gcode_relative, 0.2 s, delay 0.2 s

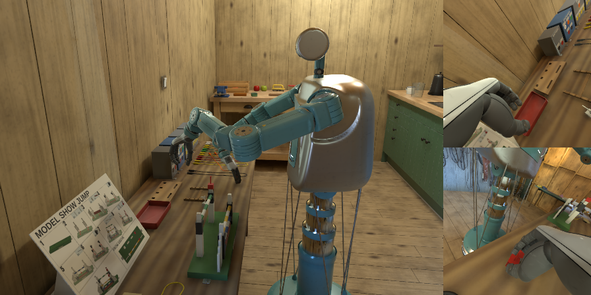R 392 -280 21, -29 -11 -95, -35 94 0, 17, tips 15 30 124, 21 63 125, 4 62 125. L 581 120 260, 0 1 -100, -94 34 1, 33, tips 15 -23 124, 21 -71 125, 4 -71 125. Base. Camera 242 1380 725, 13 -94 -30, -99 -14 -1

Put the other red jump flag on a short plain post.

T1 G91 G1 X-0.2 Y0.4 Z15.4 A0.0 B0.0 C0.0 S2.4
T2 G91 G1 X0.0 Y0.0 Z0.0 A0.0 B0.0 C0.0 S32.7
